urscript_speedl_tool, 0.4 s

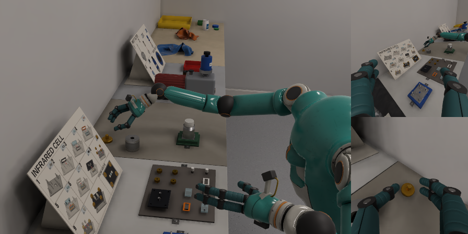R -234 781 1480, -80 56 -24, -45 -28 85, 41, tips 0 -30 146, 12 29 146, -12 29 147. L 130 555 738, -66 16 73, 74 29 60, 126, tips 0 75 145, 12 -74 147, -12 -74 147. Base. Camera 869, 1 45 89, 100 -3 0

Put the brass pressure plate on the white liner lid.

speedl(in_tool([-0.009, 0.012, 0.085, 0.07, 0.02, -0.08]), a=5) # right
rq_move(171) # right
set_thumb([0.000, 0.000, 0.000]) # right
set_index([0.000, 0.000, 0.000]) # right
set_middle([0.000, 0.000, 0.000]) # right
speedl(in_tool([0.000, 0.000, 0.000, 0.00, 0.00, 0.00]), a=5) # left
rq_move(0) # left
set_thumb([0.000, 0.000, 0.000]) # left
set_index([0.000, 0.000, 0.000]) # left
set_middle([0.000, 0.000, 0.000]) # left
set_base([0.000, 0.000, 0.000])
